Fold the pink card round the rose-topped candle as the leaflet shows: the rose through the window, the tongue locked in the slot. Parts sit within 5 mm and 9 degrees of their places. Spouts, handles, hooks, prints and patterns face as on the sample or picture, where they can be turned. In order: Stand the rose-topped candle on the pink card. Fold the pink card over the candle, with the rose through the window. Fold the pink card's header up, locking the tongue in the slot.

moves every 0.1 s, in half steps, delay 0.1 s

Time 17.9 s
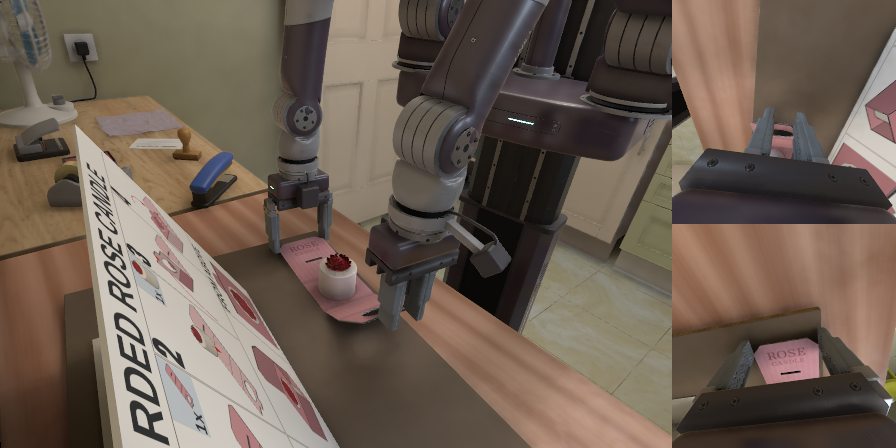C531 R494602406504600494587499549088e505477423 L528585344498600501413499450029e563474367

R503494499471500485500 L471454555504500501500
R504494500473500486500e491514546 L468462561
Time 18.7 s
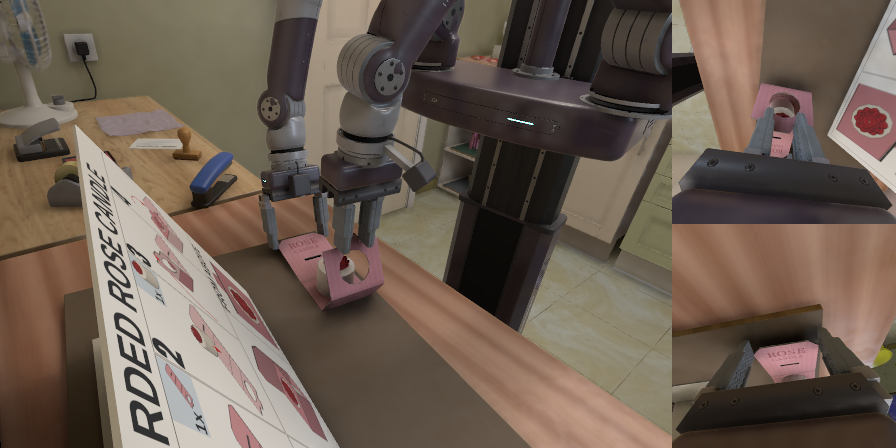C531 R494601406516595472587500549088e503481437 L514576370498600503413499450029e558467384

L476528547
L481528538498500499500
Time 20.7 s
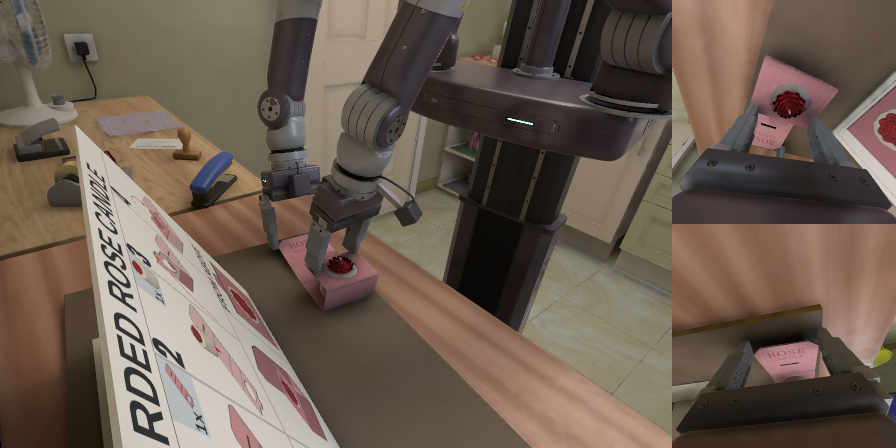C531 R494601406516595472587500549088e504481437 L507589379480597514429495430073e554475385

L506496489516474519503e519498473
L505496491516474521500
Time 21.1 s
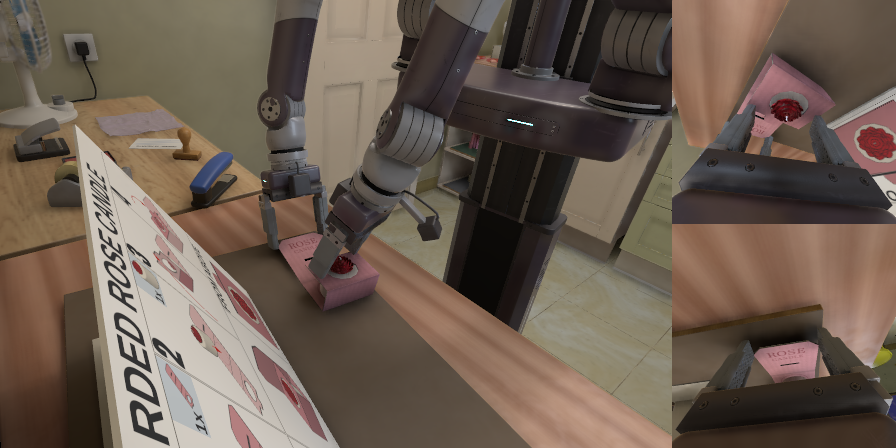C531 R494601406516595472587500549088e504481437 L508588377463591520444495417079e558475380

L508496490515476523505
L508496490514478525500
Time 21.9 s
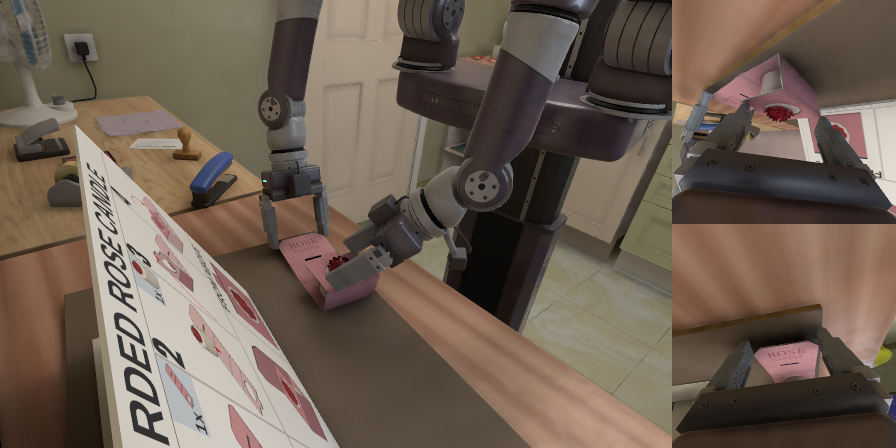C531 R494601406516595472587500549088e504481437 L511587372428567517474497404089e571483375

L503504499515498501497
L499504502515508499500
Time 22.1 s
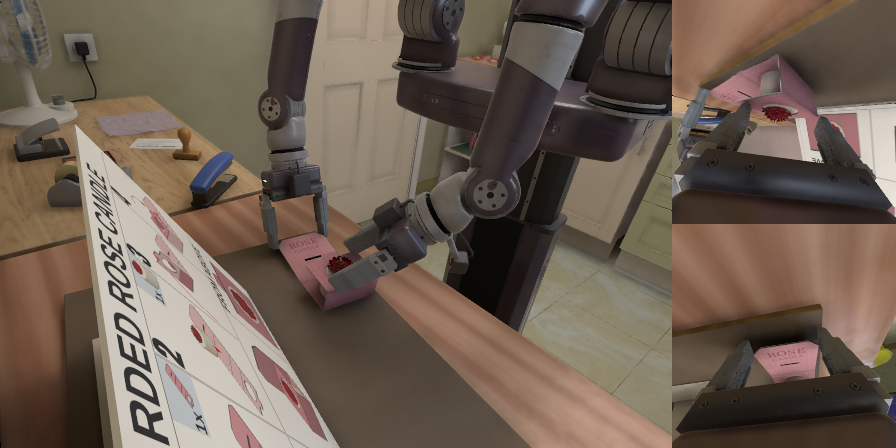C531 R494601406516595472587500549088e504481437 L511587372426565518476499403089e572484374

L499502504510518502493
L499500504506524502500
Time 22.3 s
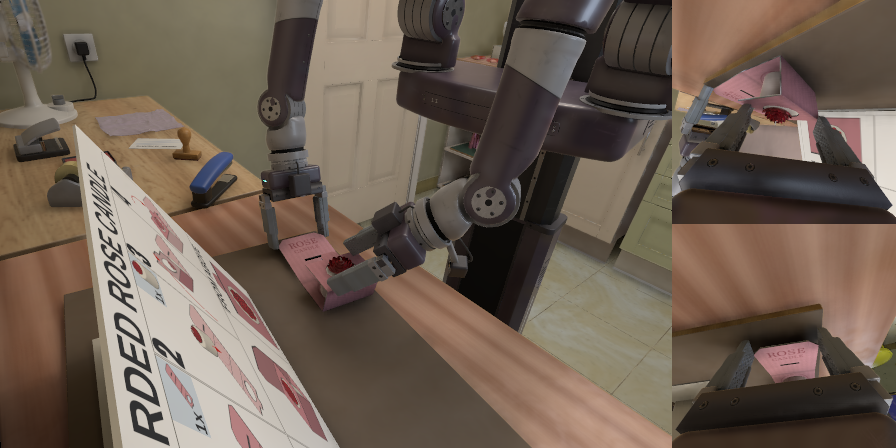C531 R494601406516595472587500549088e504481437 L510588372427564524472505404081e571486372

L500498506503524503500
L500502504503516503500
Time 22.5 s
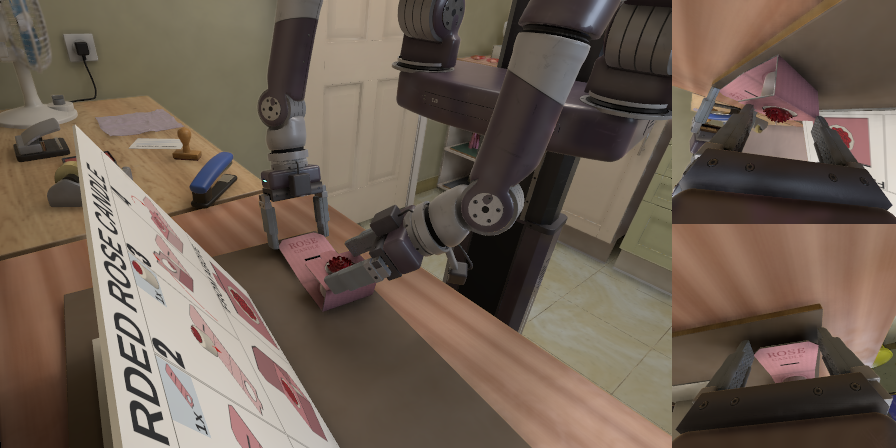C531 R494601406516595472587500549088e503481437 L510588372429563531464506407081e571487369

L501504503502504501500
hold
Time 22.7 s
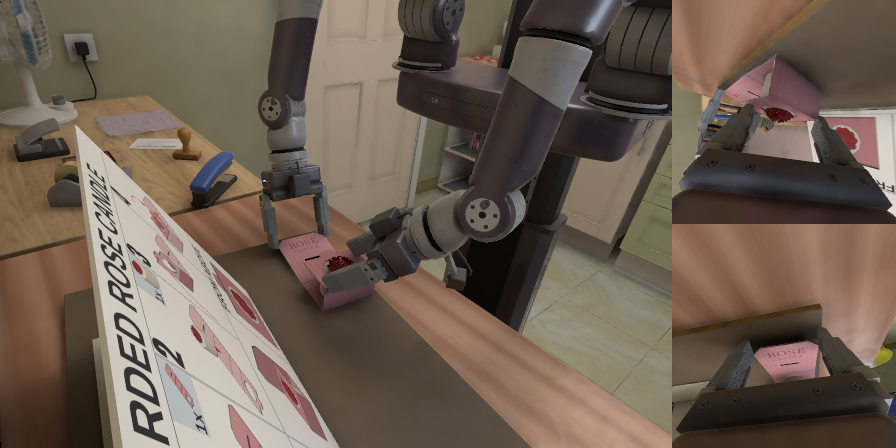C531 R494601406516595472587500549088e504481437 L510588372430562535460506409081e571488368

L501502503500498500500
hold
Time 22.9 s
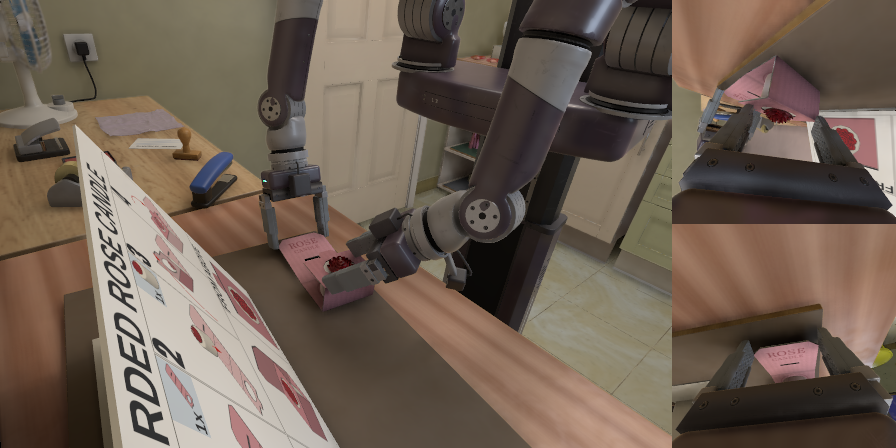C531 R494601406516595472587500549088e504481437 L510588372429562535461506408081e571488368

hold
L500502506
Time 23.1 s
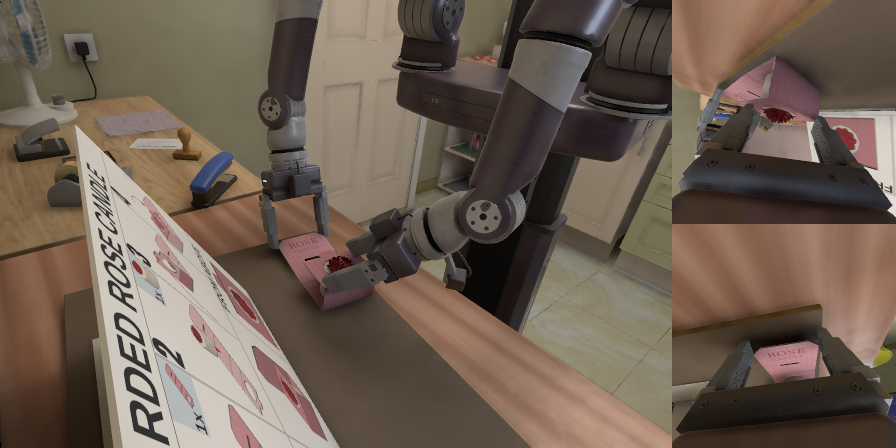C531 R494601406516595472587500549088e504481437 L510588372429561535461507408081e571489367

L498502510
L498502512
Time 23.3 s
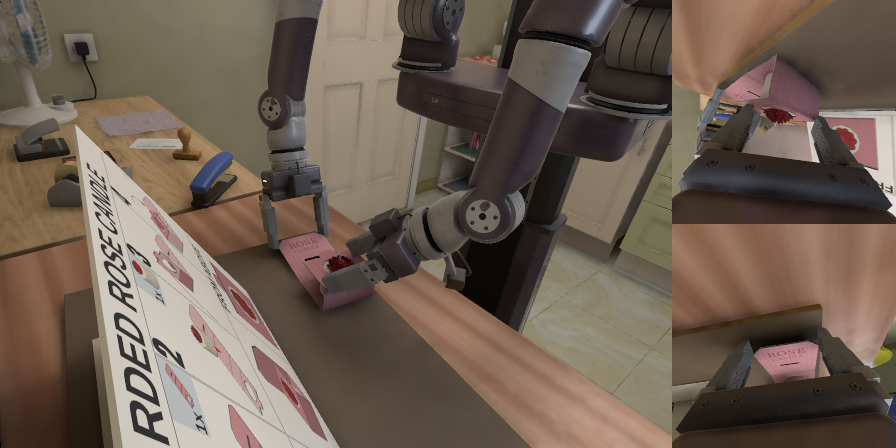C531 R494601406516595472587500549088e504481437 L510588373429561534461507408081e571489368

L498502512
hold
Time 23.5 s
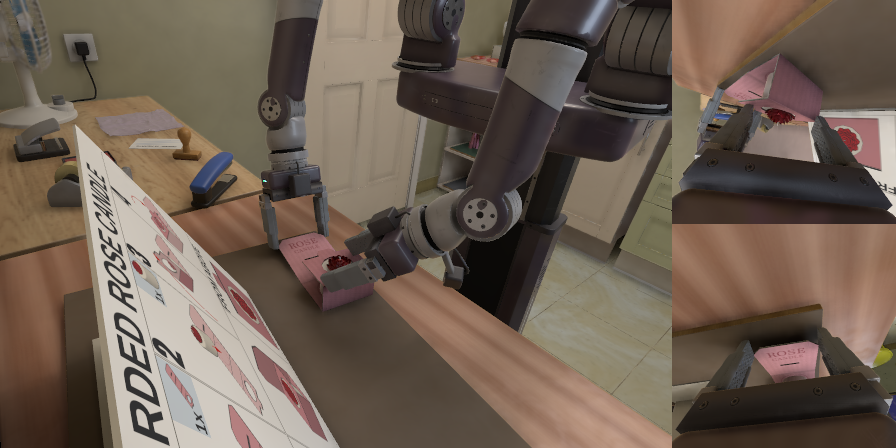C531 R494601406516595472587500549088e504481437 L510588374429561534461506408081e570489368

hold
hold
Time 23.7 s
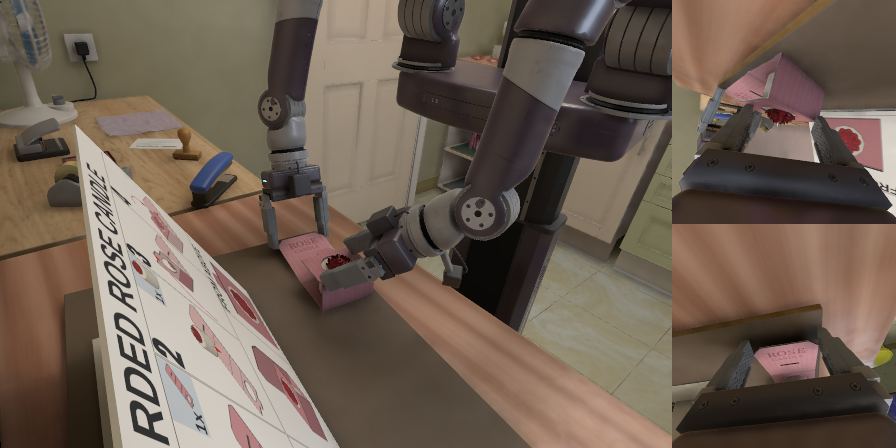C531 R494601406516595472587500549088e504481437 L509588374429561534461507408081e570489369

R503480499 L500500504
R506462496 L500500506
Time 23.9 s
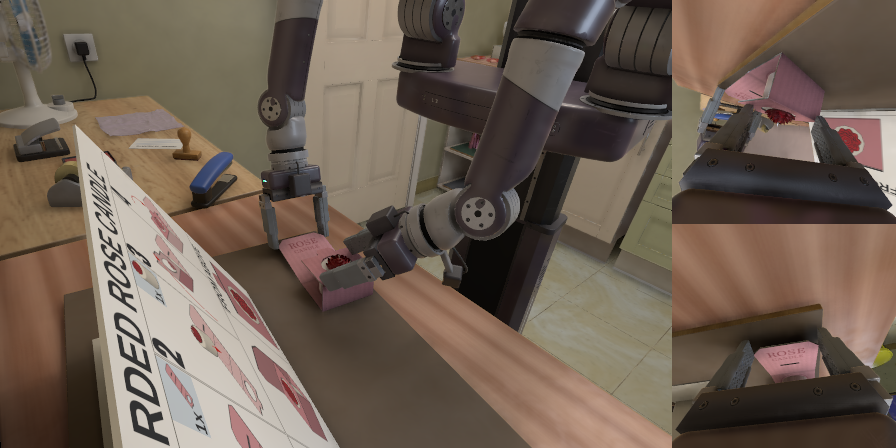C531 R494600406516595472587500549088e504481437 L509588374429561535461507408081e570489369

R508452490
R512454485
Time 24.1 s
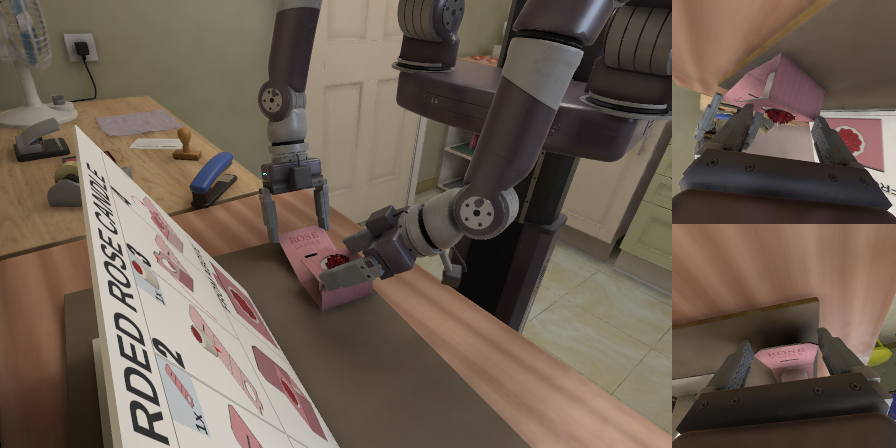C531 R495596405516595472587500549088e505477437 L509588374429562534461507408081e570488369

R514456480 L503500499
R516458476 L503500497
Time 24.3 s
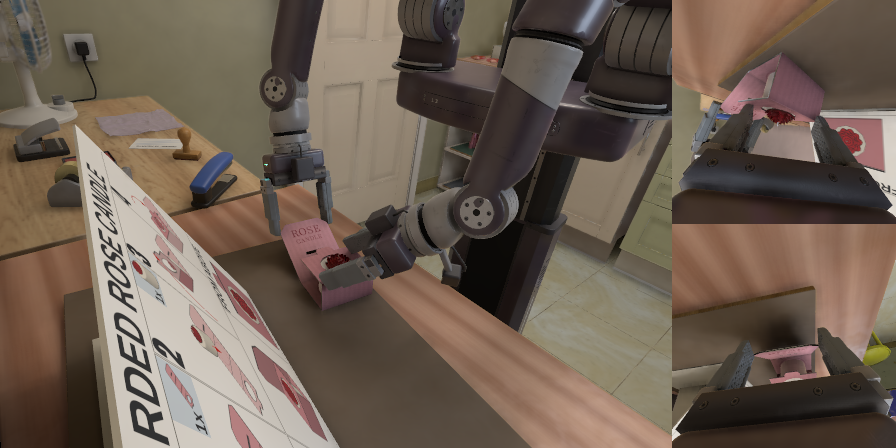C531 R496591403516595472587500549088e506473437 L509588374429562534461507408081e570488369

R518460470 L503502497
R519462467 L504504500
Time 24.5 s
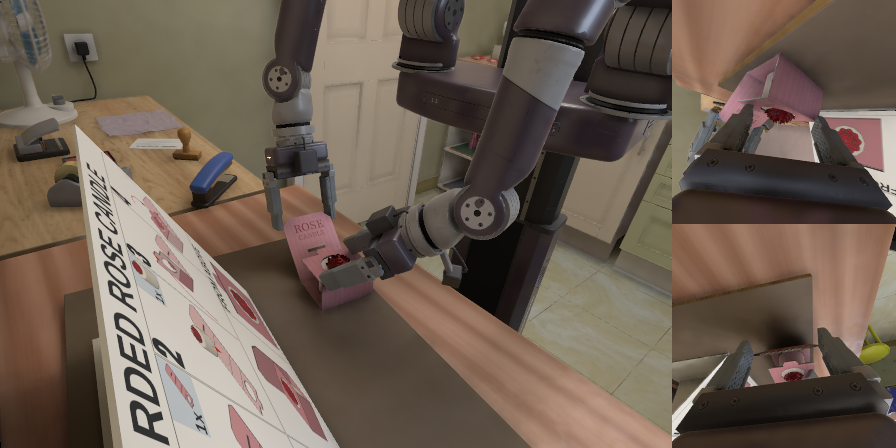C531 R498587401516595472587500549088e508470436 L509588374429562535461507408081e570489369

R522468465
R522474465
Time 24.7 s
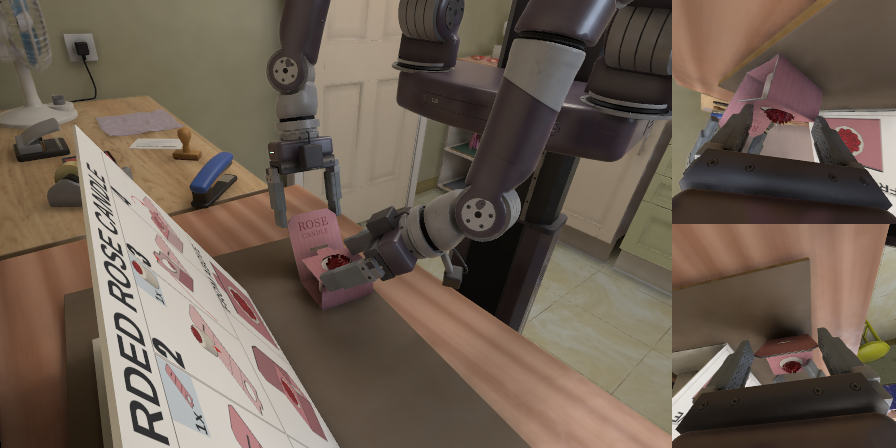C531 R500584397516595473587500549088e511467435 L509588374429561535461507408081e570489368

R518480470
R516486476
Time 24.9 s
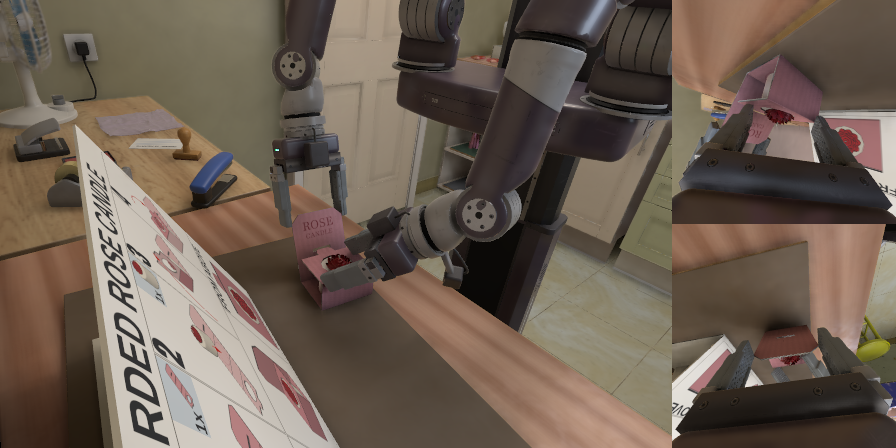C531 R502582393515595473587500549088e513465433 L510588374429561535461507408081e570489368

R512490479
R512492479
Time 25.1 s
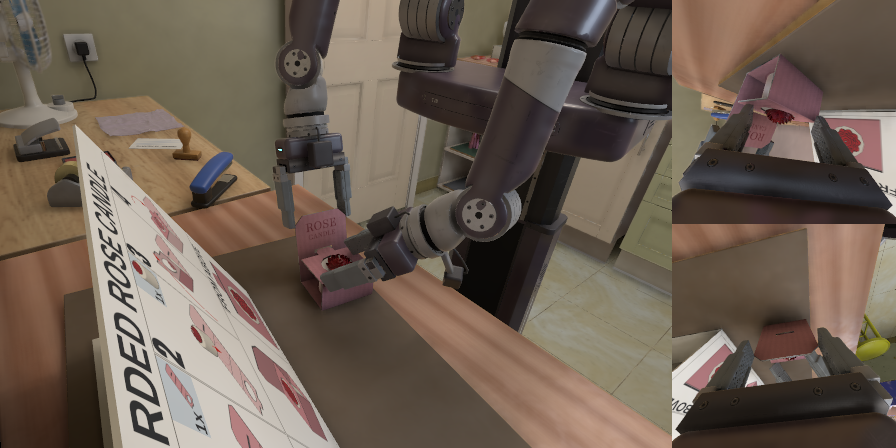C531 R503581391515595473587500549088e514465432 L510588374429561535461507408081e570489368

R512492479
R514492480496498499500
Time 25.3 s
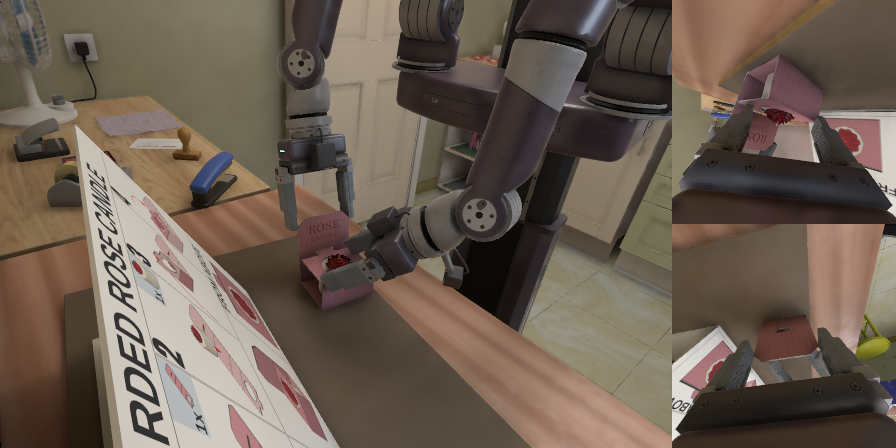C531 R504581389516595473587500549088e515465430 L510588374429561535461507408081e570489368

R513494482
R511496483
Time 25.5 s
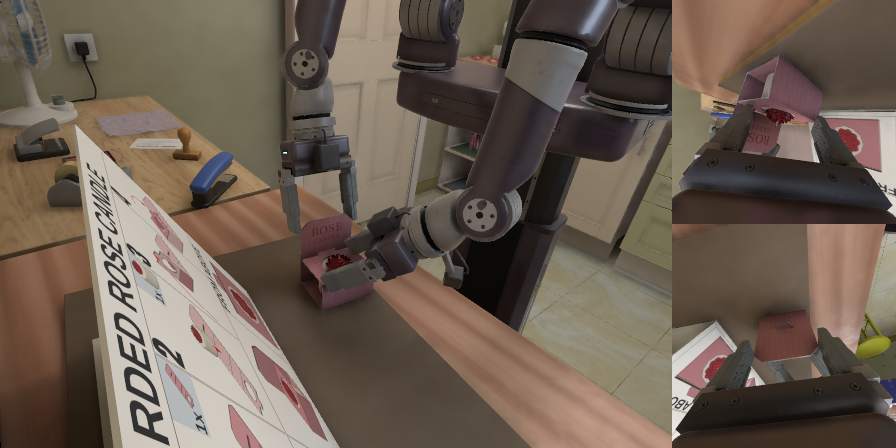C531 R506580387516595472587500549088e516465429 L510588374429561535461507408081e570489368

R509496488
hold
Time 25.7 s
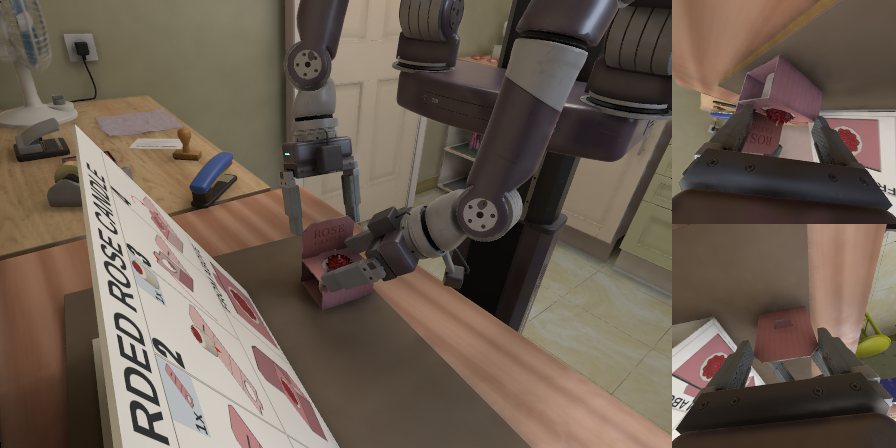C531 R506580385516595472587500549088e517465428 L510588373429561535461508408082e570489368

hold
hold
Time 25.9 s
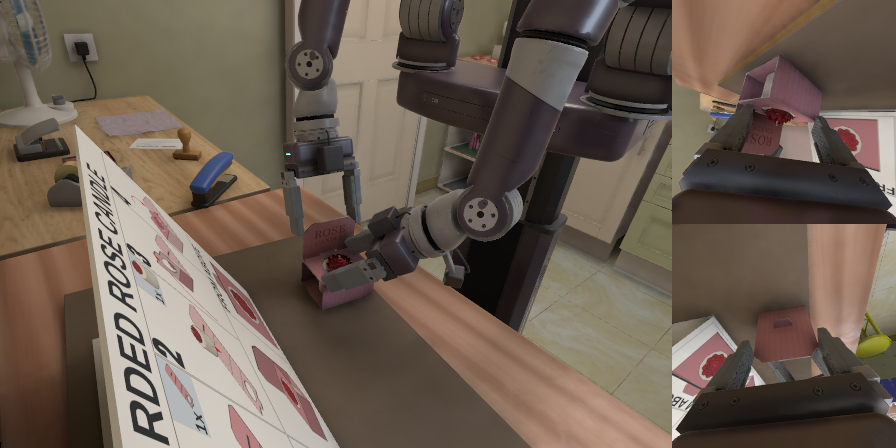C531 R507580385516595472587500549088e517465428 L510588373429562535462508408082e570489368

R503500499501500498510
R502500501 L499504504
L499504502
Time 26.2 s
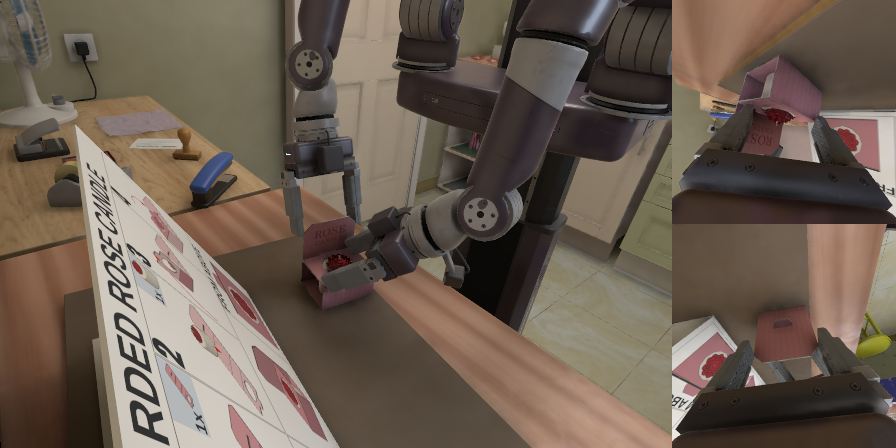C531 R507580385516595472587500549093e517465428 L510588373429562535462508408081e570489368

R498496506 L502500501
R492486516 L511486498
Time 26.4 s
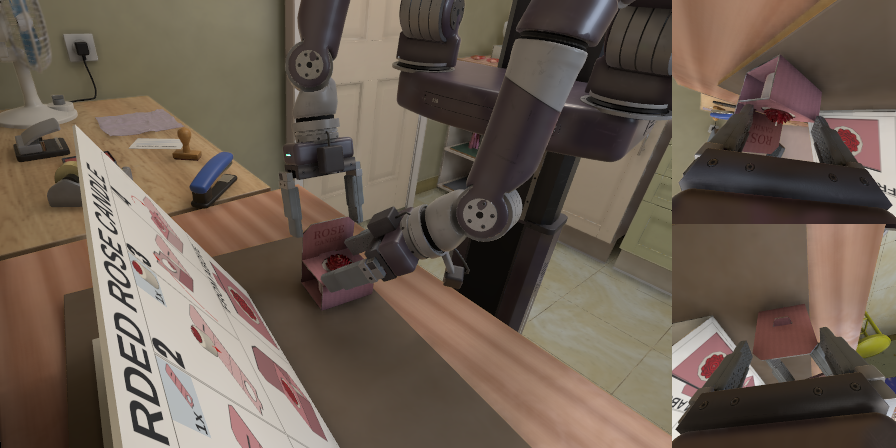C531 R507580385516595472587499549094e517465428 L510588373429561535461507408081e570489368

R485472529 L522466491
R482456542 L539442483
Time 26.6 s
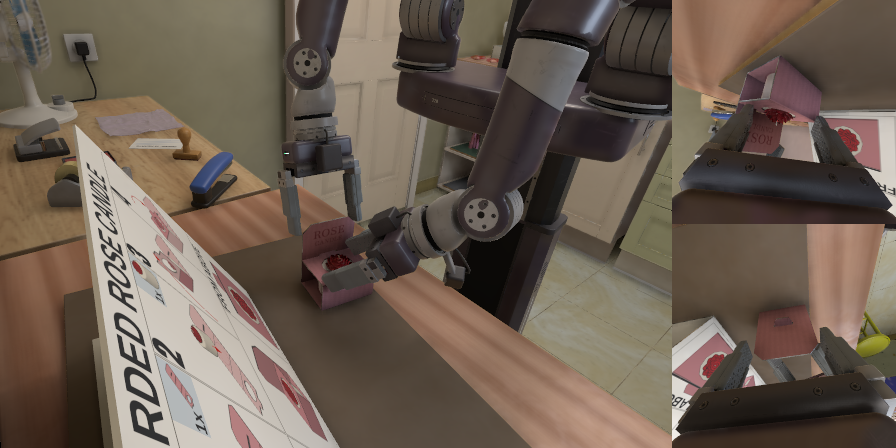C531 R506579386516595472587499549094e517464429 L510588373429562535461507408081e571488368

R477446549 L551430479
R480452546 L550434480
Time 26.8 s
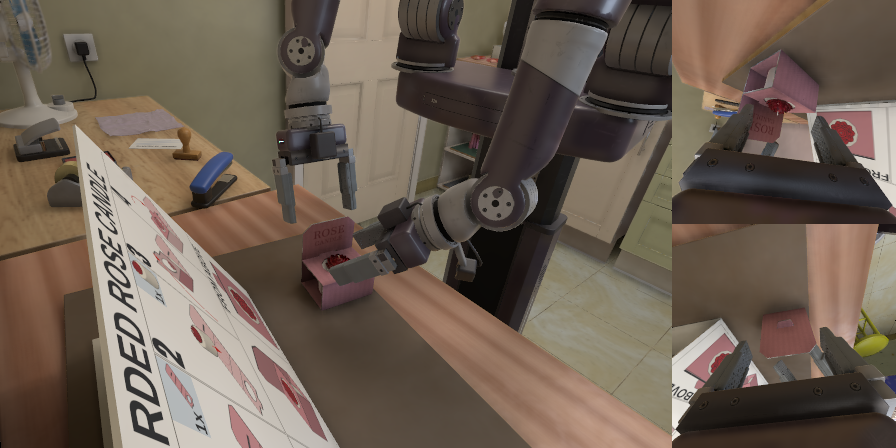C531 R503575390516595472587500549094e517460433 L514582371429562534461507408081e574482368

R485466535 L538450484
R491484518 L519472490
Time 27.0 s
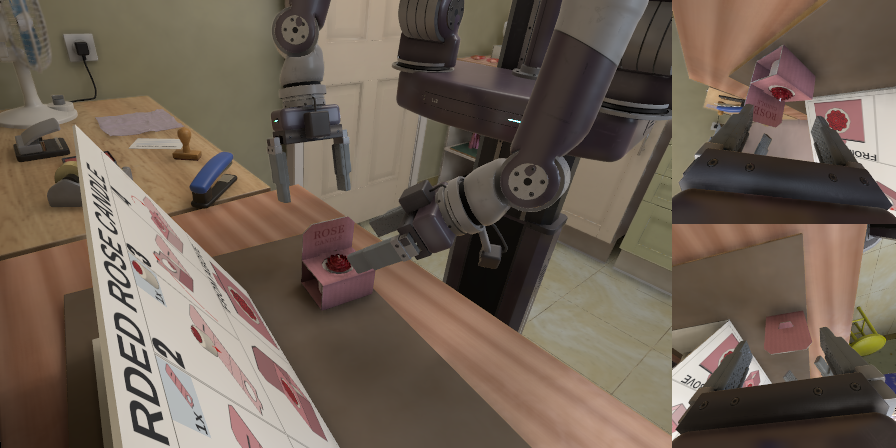C531 R501570394516594472587500549094e516456437 L520575369429562534461506408081e579476367

hold
hold
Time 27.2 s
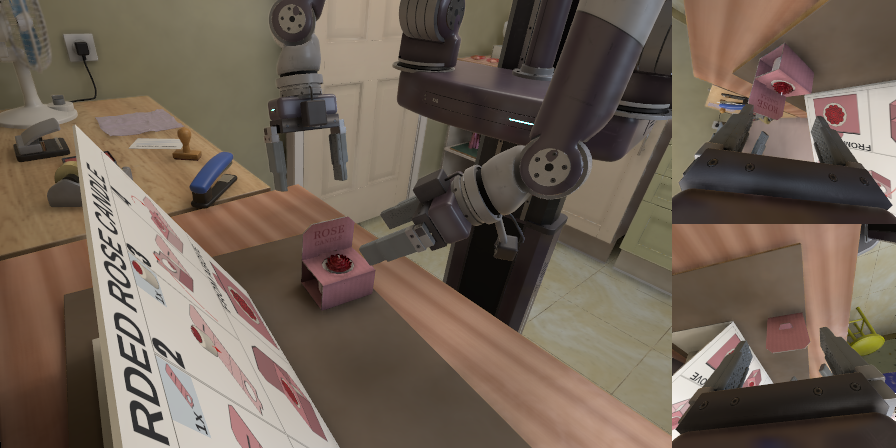C531 R500568397516595472587500549094e516455439 L522572368429562534461506408081e581473367

L501498503
hold
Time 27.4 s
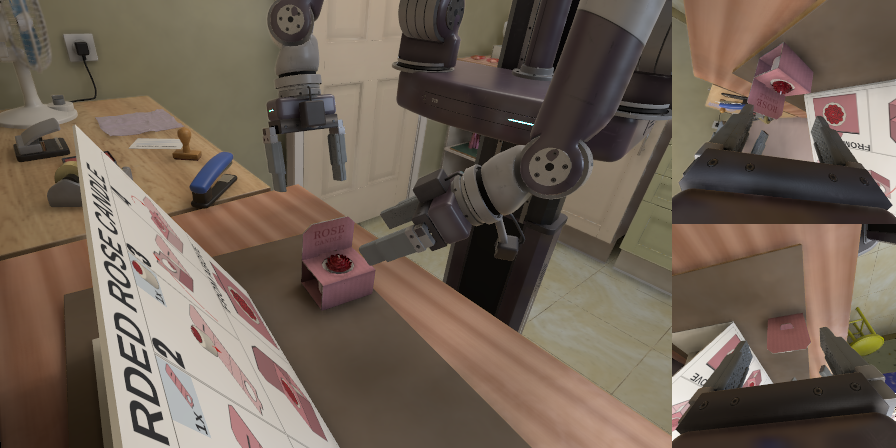C531 R500568396517595472587499549094e516455439 L522572368429562534461507408081e581473367

hold
hold
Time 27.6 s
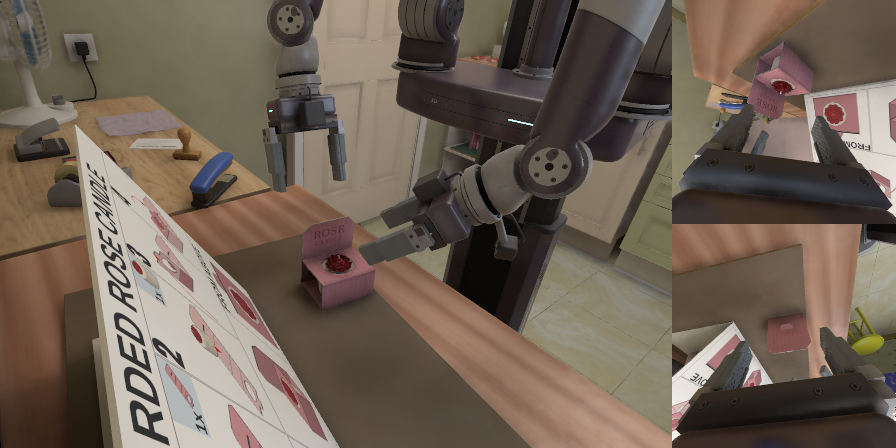C531 R500568396516595472587499549094e516455439 L522572368429562534461506408081e581473367

hold
hold
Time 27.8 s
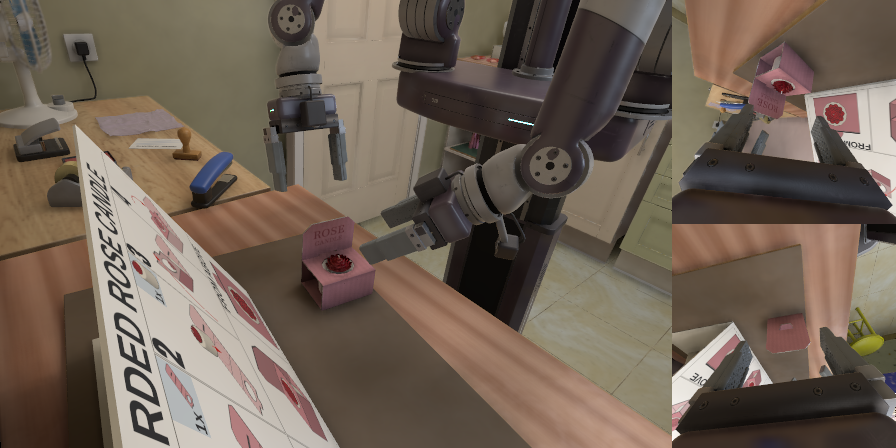C531 R500568397516595472587499549094e516455439 L522572368429562534461506408081e581473367

hold
hold
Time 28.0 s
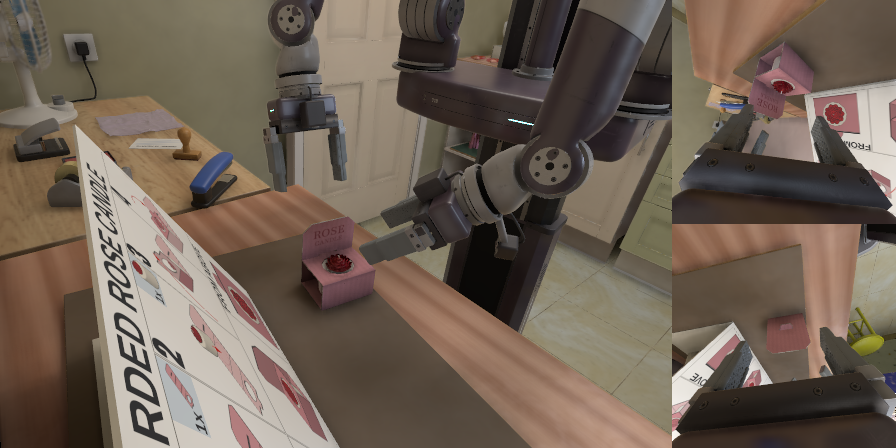C531 R500568396516595472587499549094e516455439 L522572368429562534461507408081e581473367

hold
hold
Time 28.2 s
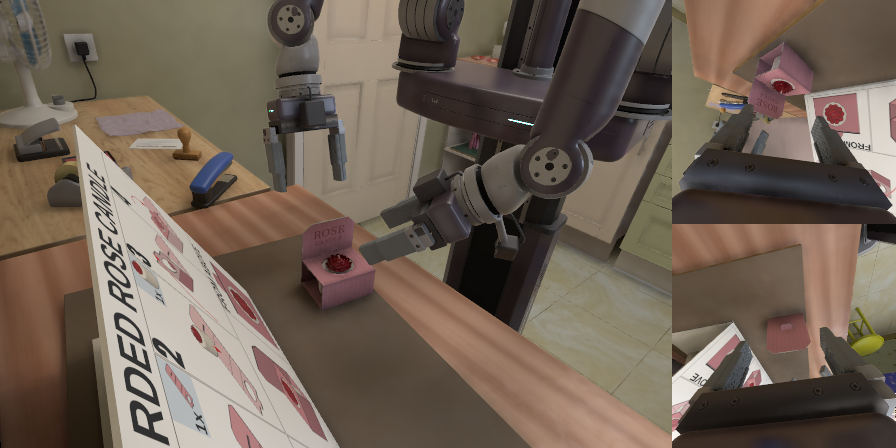C531 R500568396516595472587499549094e516455439 L522572368429562534461507408081e581473367

hold
hold
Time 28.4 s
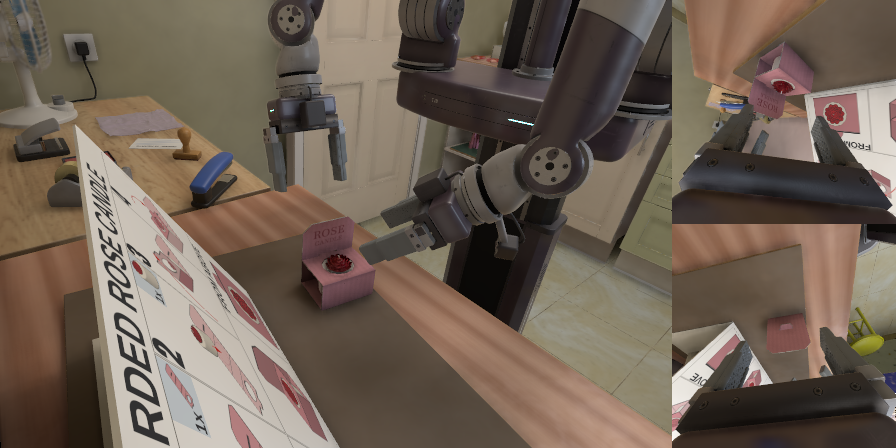C531 R500568397516595472587499549094e516455439 L522572368429562534461506408081e581473367

hold
hold
